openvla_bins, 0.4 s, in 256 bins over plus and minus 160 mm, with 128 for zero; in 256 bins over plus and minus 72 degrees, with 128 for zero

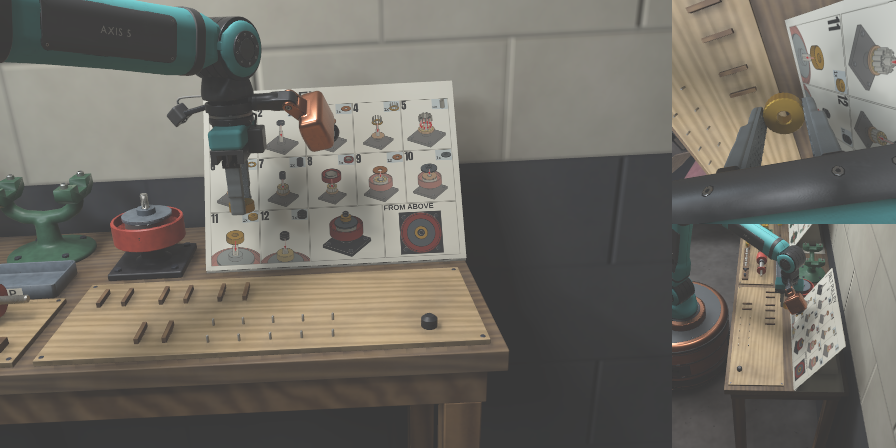R -143 -34 935, 6 93 36, 4 -36 93, 36. Camera 418, -5 -93 -36

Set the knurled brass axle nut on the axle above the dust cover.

59 106 149 128 127 128 0
